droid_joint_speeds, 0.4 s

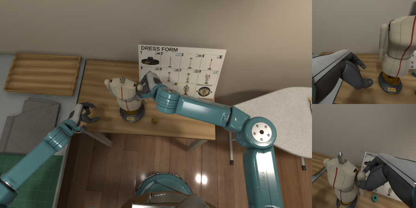R joints 101 2 -89 80 59 -62 103, 547 155 331, 2 53 -85, 100 -8 -3, 12, tips 14 27 124, 15 64 125, 6 45 63. L joints 52 94 -64 123 53 -30 88, 458 361 223, 24 -52 -82, -91 -42 0, 25, tips 15 -20 124, 15 -75 126, 6 -44 74. Torso joints 348. Base. Camera 217 65 1095, 33 3 -95, 7 -100 -1

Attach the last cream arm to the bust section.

[-0.02, 0.00, -0.01, 0.01, -0.03, 0.01, 0.02, 1.00, 0.000, 0.000, 0.000, 0.000, 0.000, 0.000, 0.000, 0.000, 0.000, 0.00, 0.00, 0.00, 0.00, 0.00, 0.00, 0.00, 0.75, 0.000, 0.000, 0.000, 0.000, 0.000, 0.000, 0.000, 0.000, 0.000, 0.000, 0.000, 0.000, 0.000]
